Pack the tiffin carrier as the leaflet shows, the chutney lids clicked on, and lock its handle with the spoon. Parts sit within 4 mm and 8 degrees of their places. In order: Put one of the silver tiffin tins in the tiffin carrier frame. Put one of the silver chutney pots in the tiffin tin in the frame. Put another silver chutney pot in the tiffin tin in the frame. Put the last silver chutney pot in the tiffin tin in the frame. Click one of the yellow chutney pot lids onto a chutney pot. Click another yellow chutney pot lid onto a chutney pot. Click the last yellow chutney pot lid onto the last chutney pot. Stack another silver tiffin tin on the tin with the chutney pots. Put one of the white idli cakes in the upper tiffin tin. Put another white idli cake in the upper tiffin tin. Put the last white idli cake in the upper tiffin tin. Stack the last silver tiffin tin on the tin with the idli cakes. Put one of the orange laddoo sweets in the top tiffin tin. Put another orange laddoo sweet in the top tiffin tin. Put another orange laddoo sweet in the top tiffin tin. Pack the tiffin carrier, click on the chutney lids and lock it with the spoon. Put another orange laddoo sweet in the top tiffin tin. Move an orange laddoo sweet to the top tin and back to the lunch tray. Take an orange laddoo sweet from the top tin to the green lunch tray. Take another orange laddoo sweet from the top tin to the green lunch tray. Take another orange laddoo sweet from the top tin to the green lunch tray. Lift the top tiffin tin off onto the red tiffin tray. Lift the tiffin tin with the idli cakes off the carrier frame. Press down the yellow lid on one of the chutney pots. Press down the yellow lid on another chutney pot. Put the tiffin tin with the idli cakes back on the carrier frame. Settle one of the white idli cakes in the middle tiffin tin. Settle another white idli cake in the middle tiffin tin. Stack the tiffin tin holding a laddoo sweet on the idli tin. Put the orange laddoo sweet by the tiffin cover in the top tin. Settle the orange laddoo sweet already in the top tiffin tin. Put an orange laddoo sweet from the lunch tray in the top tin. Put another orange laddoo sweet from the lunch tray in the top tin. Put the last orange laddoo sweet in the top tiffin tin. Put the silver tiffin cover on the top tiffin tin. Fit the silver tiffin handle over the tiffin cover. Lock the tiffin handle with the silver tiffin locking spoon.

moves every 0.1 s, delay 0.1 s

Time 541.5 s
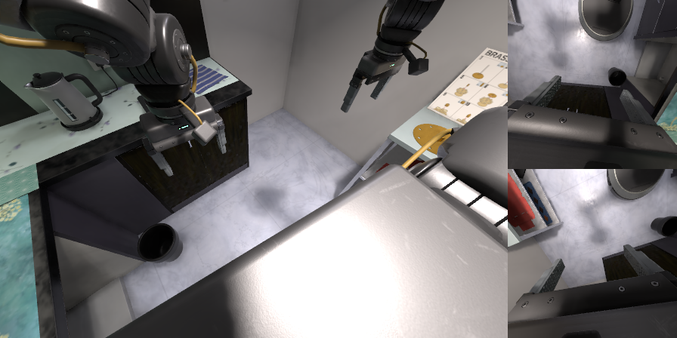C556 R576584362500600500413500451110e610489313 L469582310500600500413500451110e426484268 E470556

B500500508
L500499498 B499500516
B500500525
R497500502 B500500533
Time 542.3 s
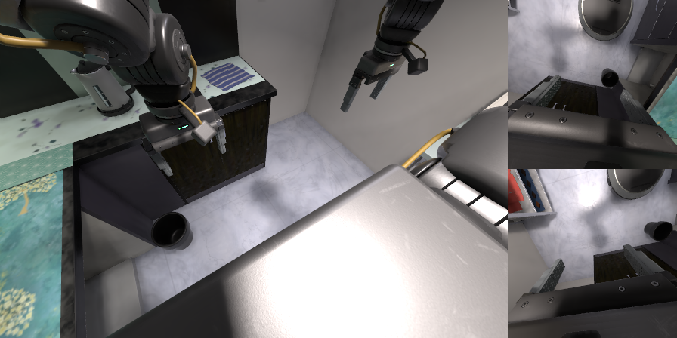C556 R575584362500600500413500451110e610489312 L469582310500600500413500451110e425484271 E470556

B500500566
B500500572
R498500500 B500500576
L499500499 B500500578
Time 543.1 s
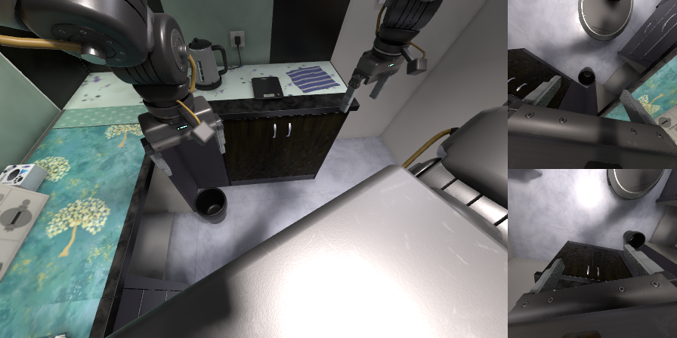C556 R575584363500600500413500450110e611489311 L468581310500600500413500451110e426484272 E470556

R499499500 B500500588
B500500587
B500500585
B500500585
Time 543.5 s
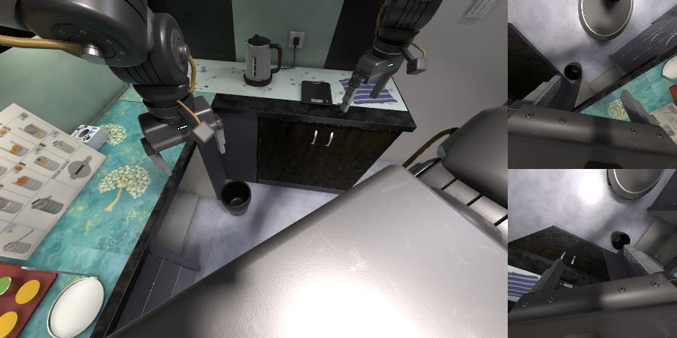C556 R575584363500600500413500450110e611489311 L468582310500600500413500451110e426484272 E470556

B500500581
B500500577
B500500572
B500500569
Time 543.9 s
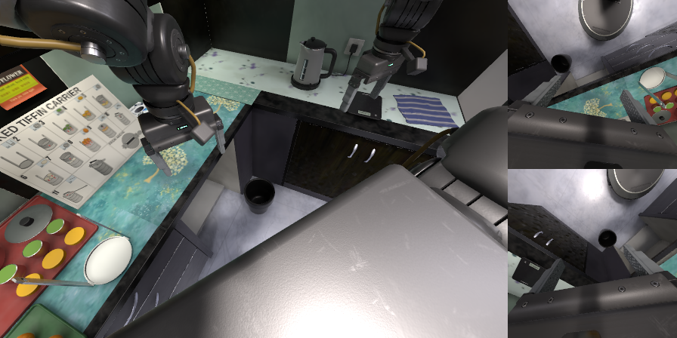C556 R575584363500600500413500451110e611489312 L468582310500600500413500451110e426484272 E470556

R501500499 B500500562
B500500557
B500500551
L501500500 B500500543
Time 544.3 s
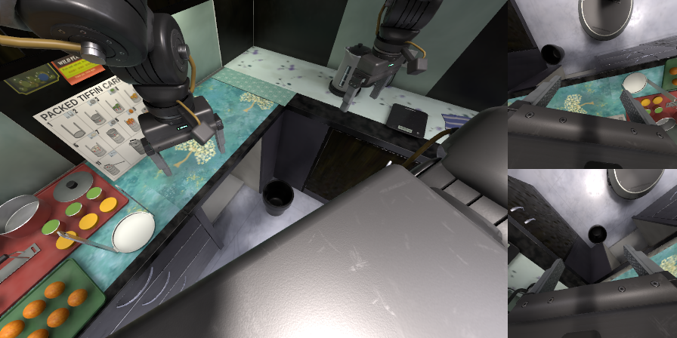C556 R575584363500600500413500450110e610489313 L468581310500600500413500451110e425484271 E470556

B500500536
R501500499 B500500528
B500500520
B500500513
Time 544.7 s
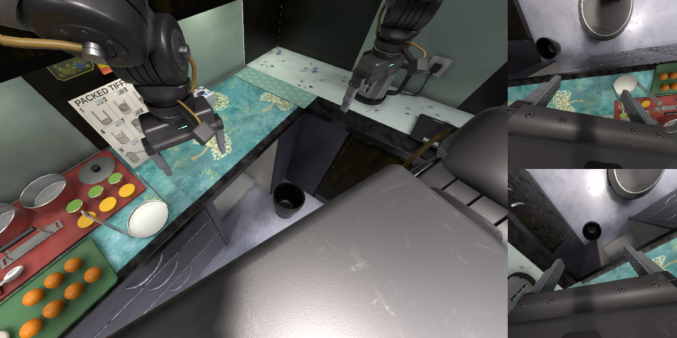C556 R575584362500600500413500450110e609489314 L469582310500600500413500451110e425484270 E470556

R502500499 L501500500
hold
hold
R500500500
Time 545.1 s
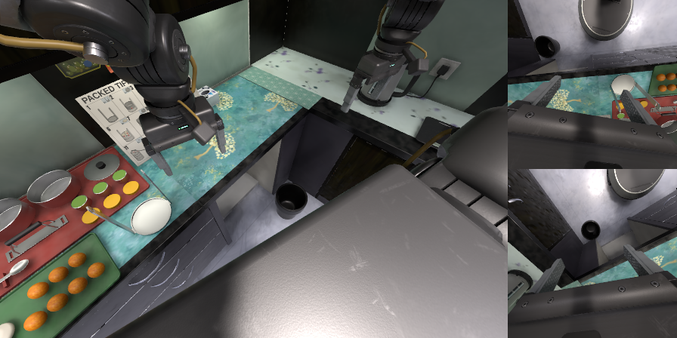C556 R576584362500600500413500450110e609489314 L469582310500600500413500451110e425485270 E470556

hold
hold
E503500
E518497
E546491
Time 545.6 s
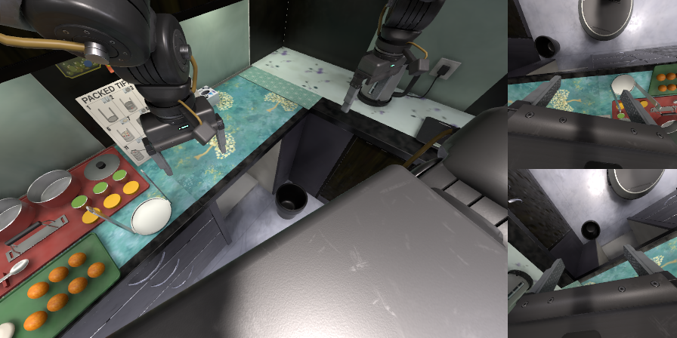C556 R576584362500600500413500451110e609489313 L469582310500600500413500451110e425485270 E471556

E580485
E612479
E635475
E646473
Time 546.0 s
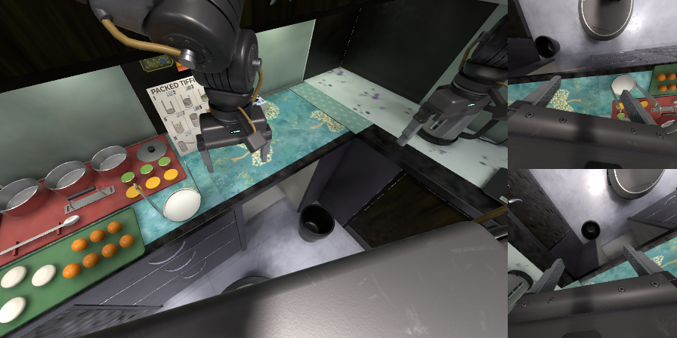C552 R615585329500600500402500482110e630490272 L496583315500600500402500482110e442486292 E490552

E644473
E628476
E599481
E563488
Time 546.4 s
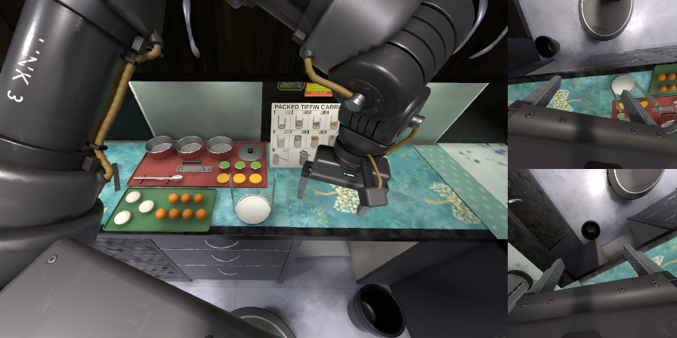C546 R650587247500600500408500540110e631492191 L544585301500600500408500540110e485488312 E523546

hold
hold
hold
hold
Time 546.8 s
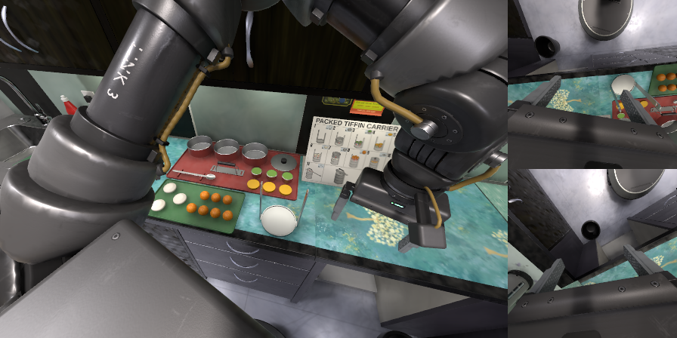C544 R651588223500600500416500554110e624493171 L555586293500600500416500554110e499489313 E533544

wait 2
L497502502500499500460
L492505504500497500460
L482511510499494501460
L472516515498490501460
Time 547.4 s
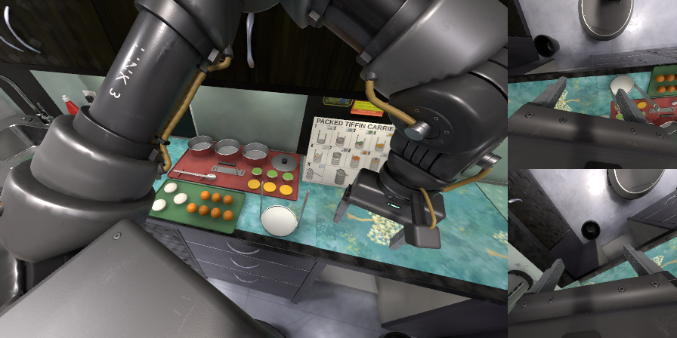C544 R651588222500600500416500554110e624493171 L553587293500600500415500552084e498489314 E533544

L462522522497486502460
L456526525496484502464
L453529526496482502500
L452529525495482501500e465518539
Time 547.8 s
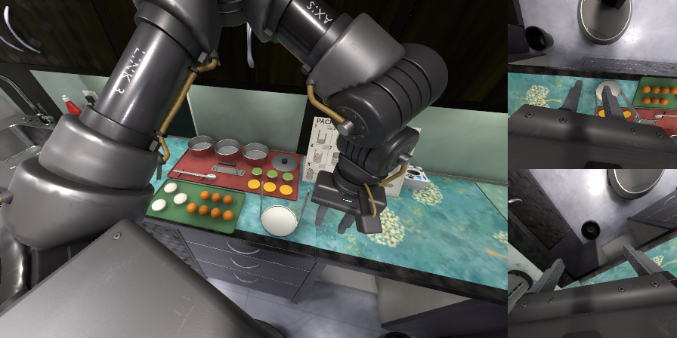C544 R651588222500600500416500554110e624493170 L539596301498600495407500536031e491493326 E533544

L452528525495481501500
L453526525495481501500
L452527526495480501500
L452527526495480501500
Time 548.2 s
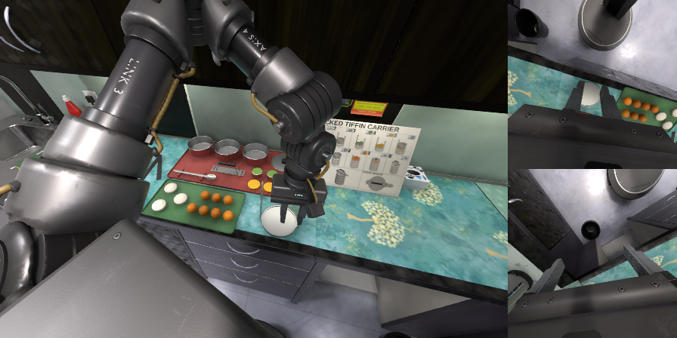C544 R651588222500600500416500554110e624493170 L521607311499599488401500511030e476501341 E533544

L453526526495480500500
L454526528495479500500e438536527
L456525529495479499500e431545524
L457526531494478499500e426550519
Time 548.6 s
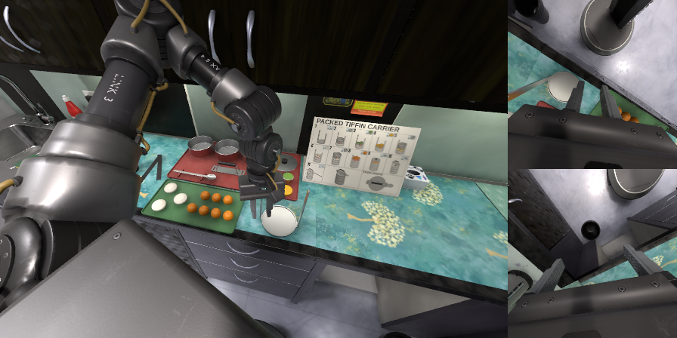C544 R651588222500600500416500554110e624493170 L503617322503598482401500483030e455512353 E533544

L460526535494476498500e425553510
L463526539494475498500e429546501
L469526543494475497500e440539494
L475524547494476497500e448536492
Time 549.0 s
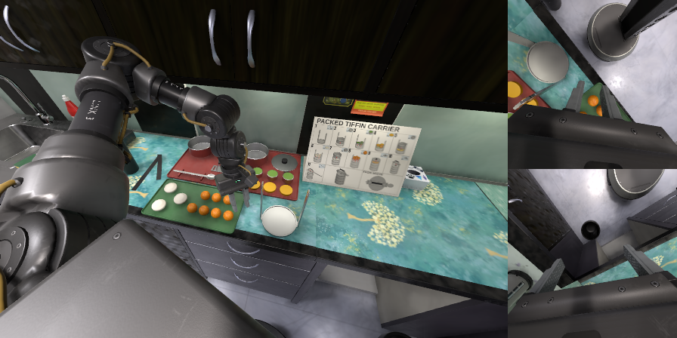C544 R651588222500600500416500554110e624493170 L488626335513596476412500453030e426532357 E533544

L484523550495476496500e463532492
L490521554496475496500
L498519558497475496500
L503516560498476497500
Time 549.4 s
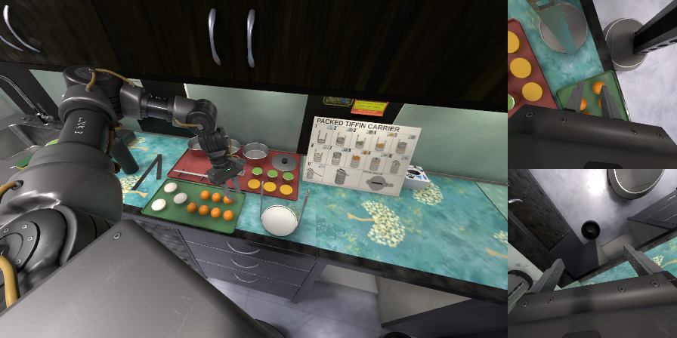C544 R651587222500600500416500554110e624493170 L482635355526593475431500427030e411543355 E533544

L509514561498477497500
L513512561499477497500
L517510562500477497500
L518508561500478497500
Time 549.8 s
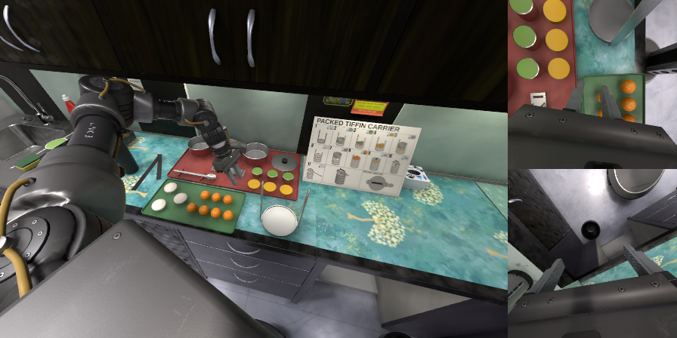C544 R651587222500600500416500554110e624493170 L484640378536591482457499410030e413549356 E533544

L520506561500478498500
L521506560500478498500
L523505560501478498500
L523504558501479499500
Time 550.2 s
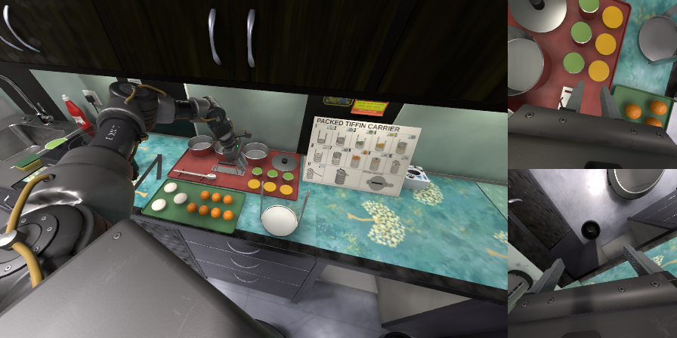C544 R651587222500600500416500554110e624493170 L491643401542590492485499401030e424554360 E533544

L521502550501482499500
L519501541501485499500
L514501527501490500500
L510500516501494500500
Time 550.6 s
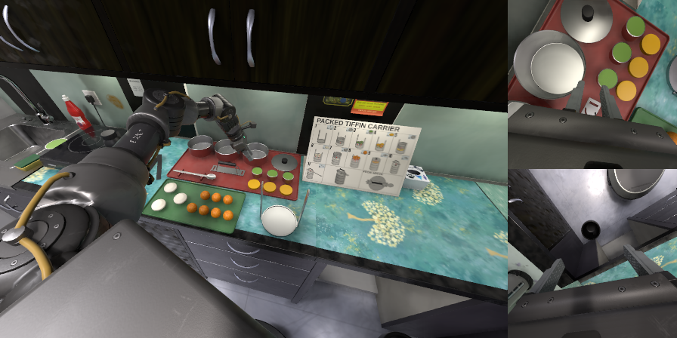C544 R651587222500600500416500554110e623493170 L497645420544590502508499400030e439559362 E533544

hold
hold
hold
L501499501
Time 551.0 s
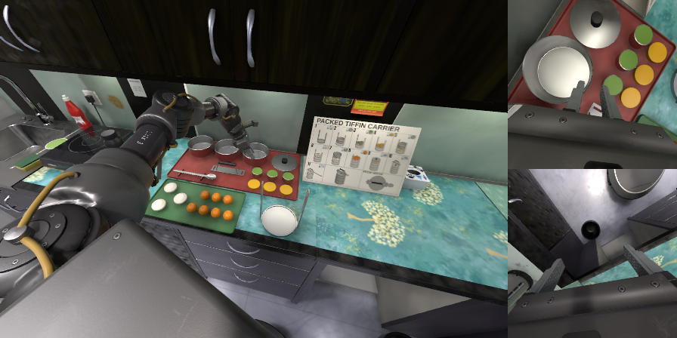C544 R651587222500600500416500554110e624493170 L499645422543590504511499401030e445560363 E533544

hold
hold
hold
L502503500
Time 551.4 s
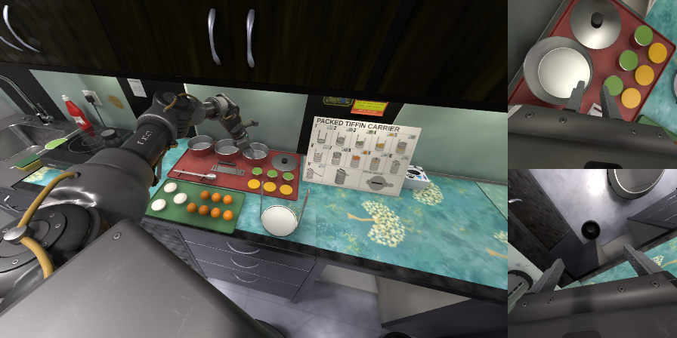C544 R651587222500600500416500554110e624493170 L499645422544590504511500401030e445560363 E533544

L504507500
L508515501
L512521503
L514526503
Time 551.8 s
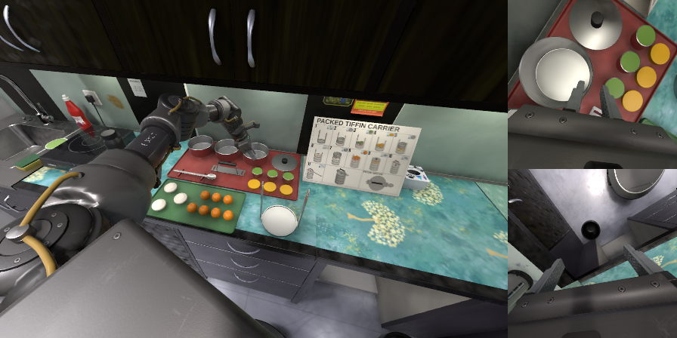C544 R651587222500600500416500554110e624493170 L501648423544590504511500401030e448562363 E533544

L514525503
L509519501
L505511501
L502505500
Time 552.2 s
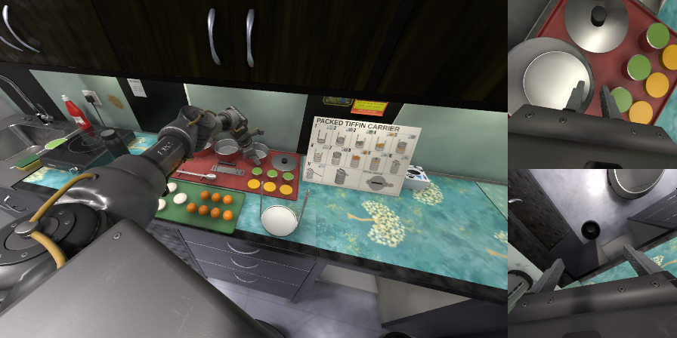C544 R651587222500600500416500554110e623493170 L506657423544590504511499401030e457570361 E533544

hold
hold
hold
L500499501501500500470
hold
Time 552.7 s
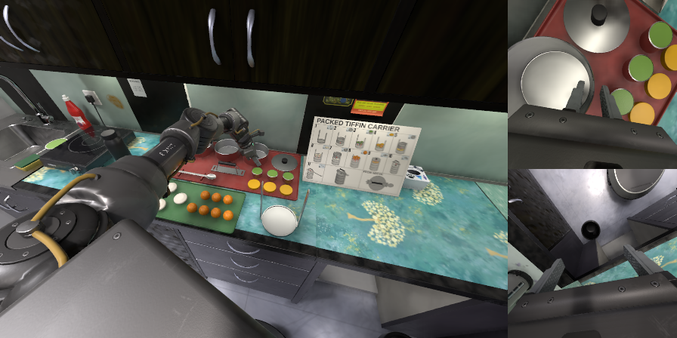C544 R651587222500600500416500554110e624493170 L506658424544590504511500401030e459572361 E533544

hold
hold
hold
hold
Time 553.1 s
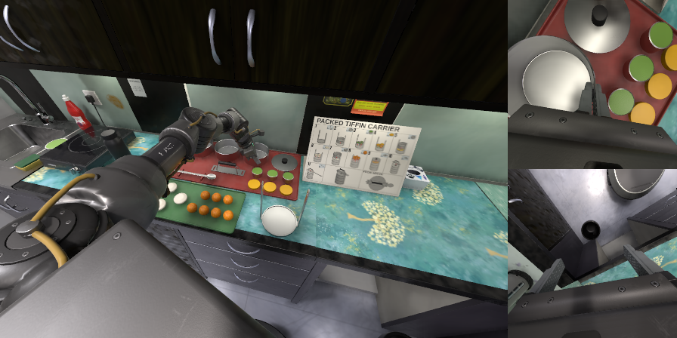C544 R651587222500600500416500554110e624493170 L506658424544590505511500401004e458571361 E533544

hold
L500497500
L500494499
L500486496500499500500
L501480490
L503475477500497500500
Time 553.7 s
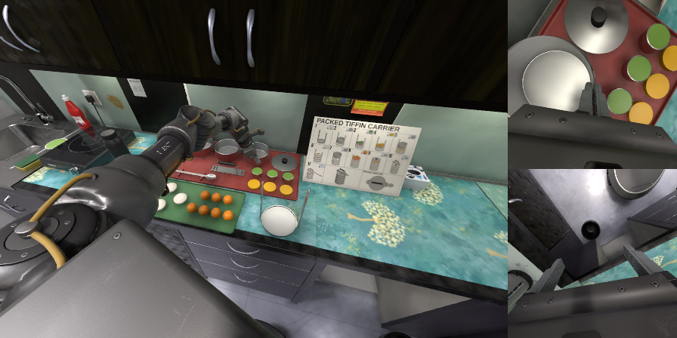C544 R651587222500600500416500554110e623493170 L506656423543590505511500401004e456569361 E533544

L504474464500496500500
L505474453500496499500e446477498
L505475449500496499500
L505478445500495500500
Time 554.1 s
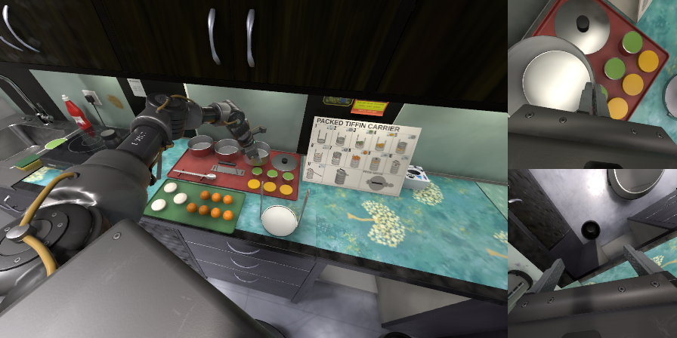C544 R651587222500600500416500554110e624493170 L508647412543590508516501401004e439561362 E533544

L505479445500494500500
L502479445499494500500
L499477447499494500500
L496473453499495500500
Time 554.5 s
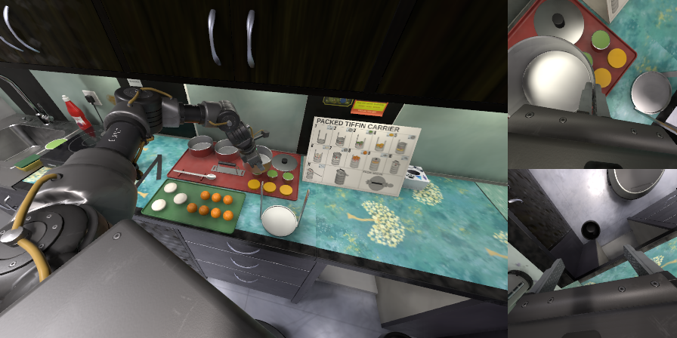C544 R651588222500600500416500554110e624493170 L509638391543590511524501403004e425556360 E533544

L495468461499496500500
L496459472499497500500
L498451479e493471496
L497446483
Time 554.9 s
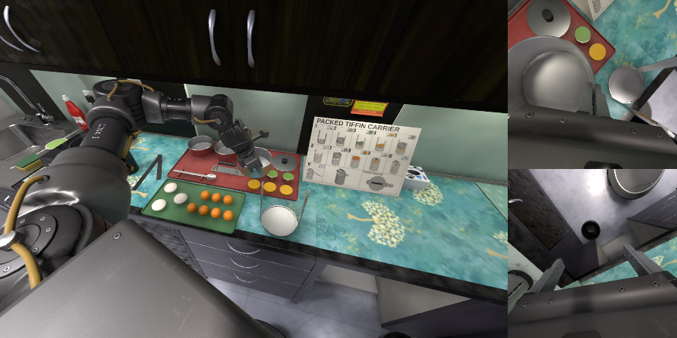C544 R651588222500600500416500554110e624493170 L507626375542590513530500405004e419550358 E533544

L495447482
L494455483
L494465486
L496477491
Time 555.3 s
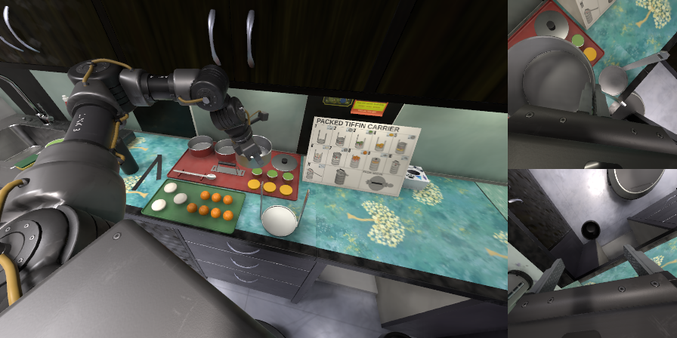C544 R651588222500600500416500554110e624493170 L506607369542590514530500405004e416540356 E533544

L497487495
hold
L500498499
hold
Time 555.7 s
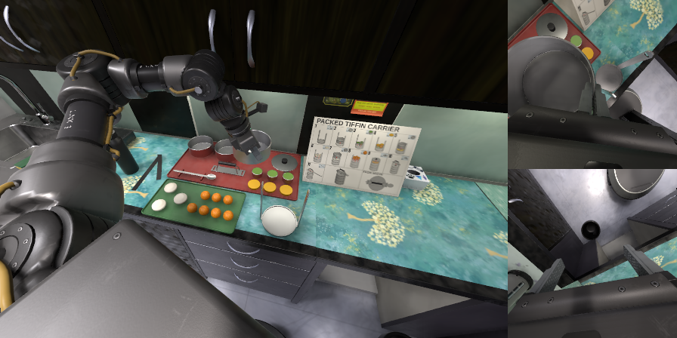C544 R651588222500600500416500554110e624493170 L504600366542590513530500405004e415536355 E533544

hold
L500499500501500500500
hold
hold
L502500497
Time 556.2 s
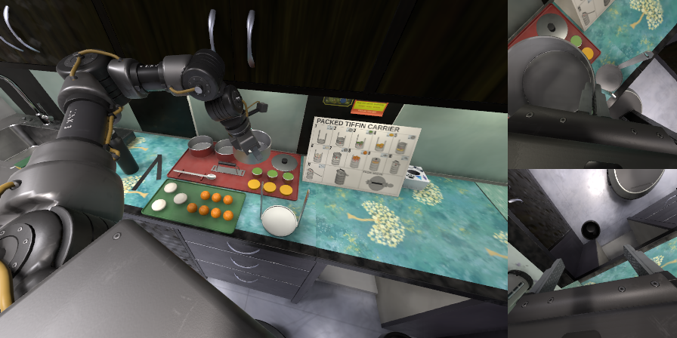C544 R651588222500600500416500554110e624493170 L505600366542590513530500405004e415536355 E533544

L505500492
L513500482
L520499474e523489505
L526499466
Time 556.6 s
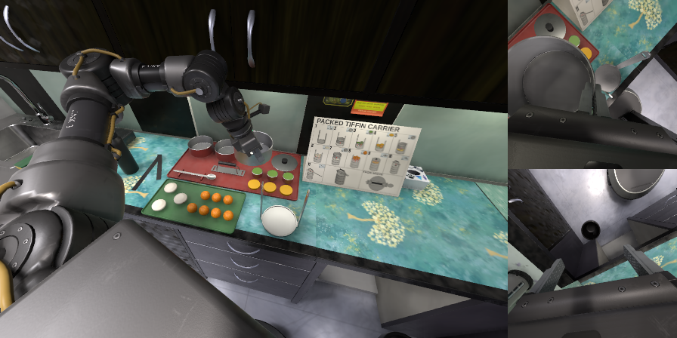C544 R651588222500600500416500554110e624493170 L507600363542590513530500405004e417536356 E533544

L529499462
L530500461
L529501462
L529502461
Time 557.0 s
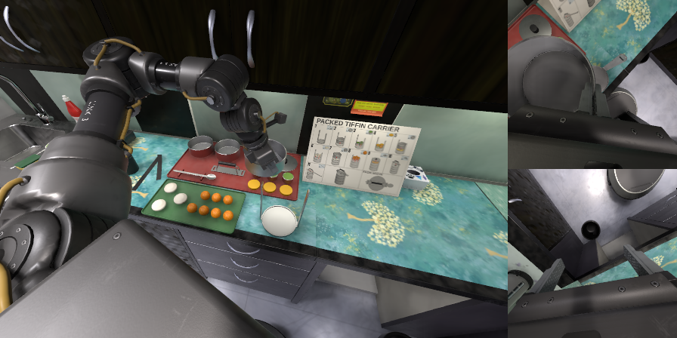C544 R651588222500600500416500554110e624493170 L517600350542590514530500405004e431531359 E533544

L528503462
L526505466500501500500e547490498
L521509472
L513515483
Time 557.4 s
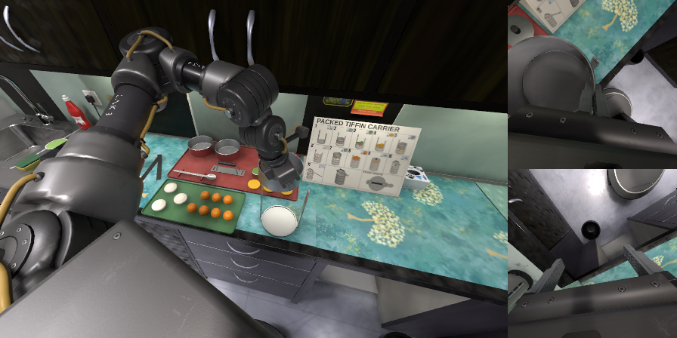C544 R651588222500600500416500554110e624493170 L528602335542590513530500405004e450527359 E533544

L505522493
L500530499
L498536501
L499540500
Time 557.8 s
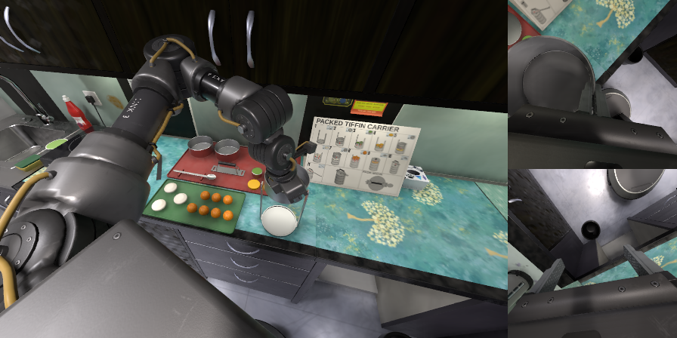C544 R651588222500600500416500554110e624493171 L532610331542590513529500404004e458532360 E533544

L500541500
L500543500e504536504
L499543500e502537503
L499543500e501535501
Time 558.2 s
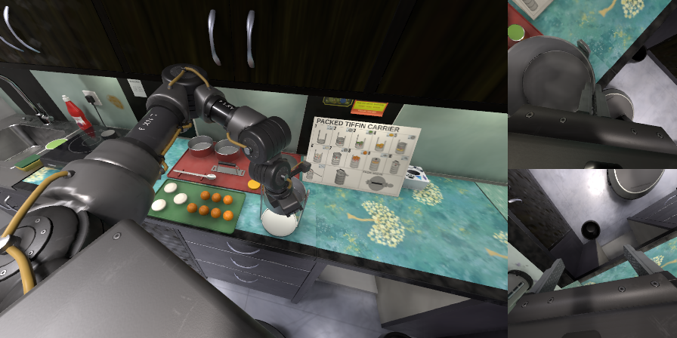C544 R651588222500600500416500554110e624493170 L532626331542590513529500404004e460546362 E533544

L499543500
L499542500
L499542500
L499538500
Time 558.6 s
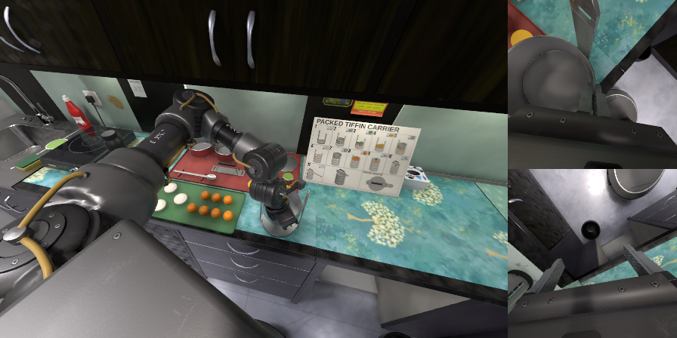C544 R651588222500600500416500554110e624493170 L532643331542590513529500404004e459561362 E533544

L500532500
L500523500
L500515500
L499509500
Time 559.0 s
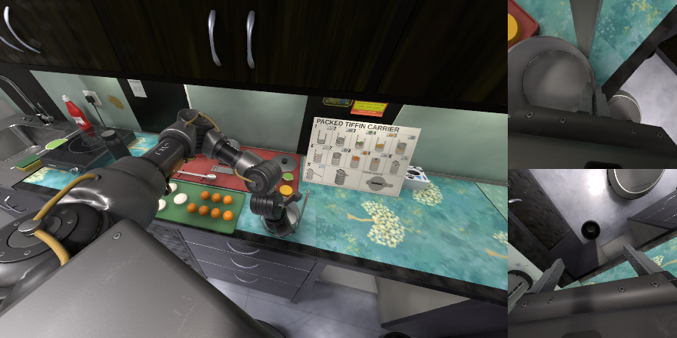C544 R651588222500600500416500554110e624493170 L532656331542590513529500404004e457573361 E533544

L500505500
L500503500
hold
hold
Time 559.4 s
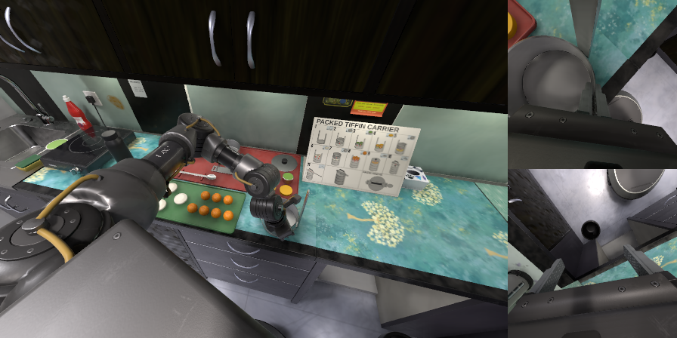C544 R651588222500600500416500554110e624493171 L532658331542590513530500404004e457575361 E533544

L500503501500500500522
hold
hold
hold
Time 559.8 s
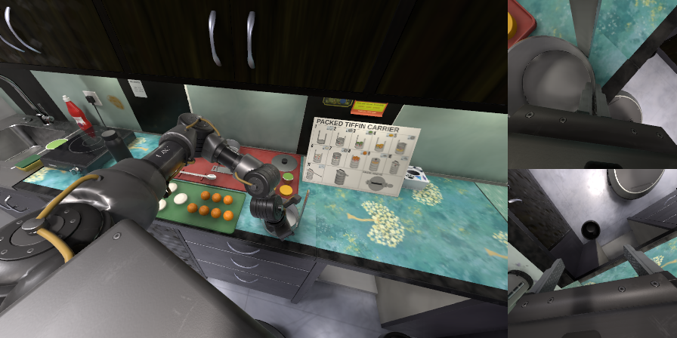C544 R651588222500600500416500554110e624493171 L531658331542590513530500404009e457575361 E533544

hold
hold
L500497499
L500494499
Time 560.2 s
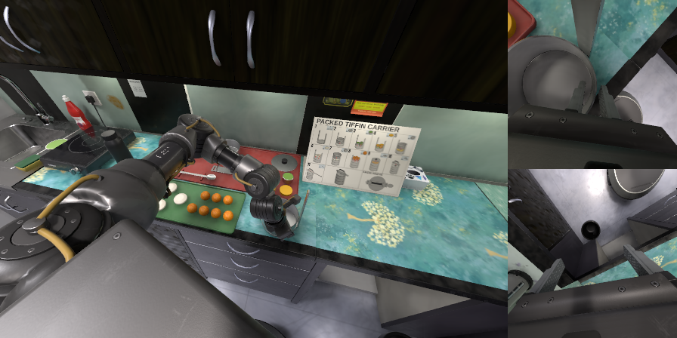C544 R651588222500600500416500554110e624493170 L531659331542590513530500404026e457575360 E533544

L500485500
L500475500
L500468506499498502500
L500470517498495506500e511462504
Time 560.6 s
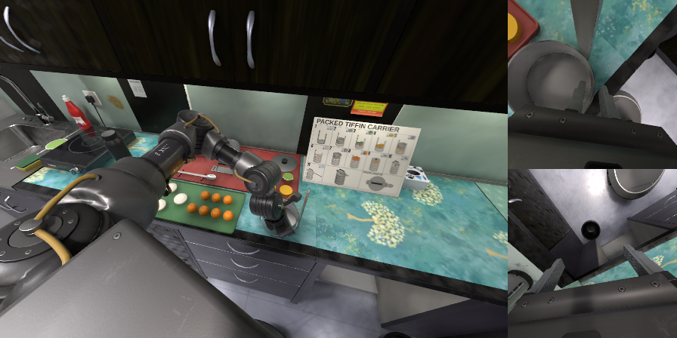C544 R651588222500600500416500554110e624493170 L531654331542590513530500405026e457571361 E533544

L499477531496490511500
L498484543494484514500
L495490548493477514500
L493494549492472512500
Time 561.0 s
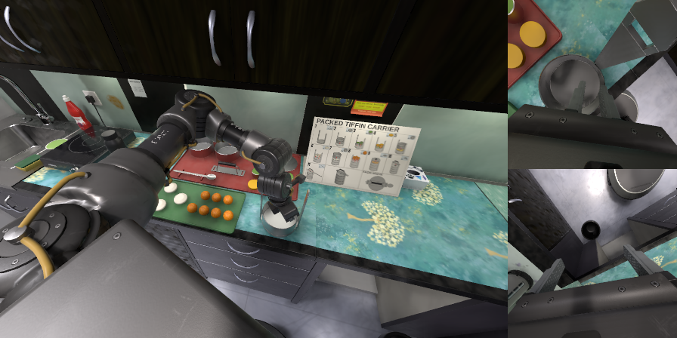C544 R651588222500600500416500554110e624493171 L531644341530595513541500409026e461558362 E533544

L490498545493468510500
L489501542493466508500
Re500500501 L489503539494464506500e509494498
L489505536494464505500e508492499
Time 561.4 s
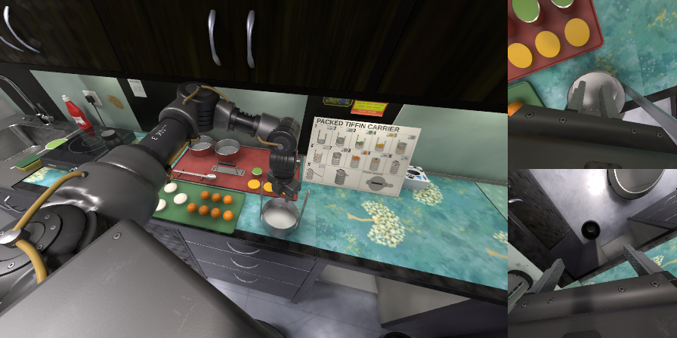C544 R651588222500600500416500554110e624493170 L528643359511599511574499432026e464554361 E533544

L489507535494463504500e508496499
L489509534494464503500e508499499
L490510533494463501500e506503499
L491510533494464500500
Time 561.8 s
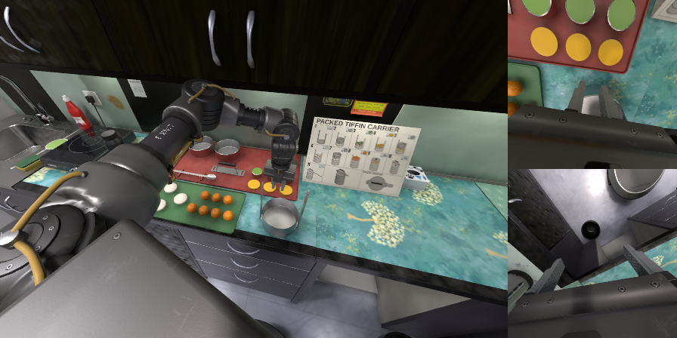C544 R651588222500600500416500554110e624493170 L524646372501600505597500475026e467553361 E533544

L491511532493463500500
L493510532493464499500
L495508533492464498500
L496507532492466497500
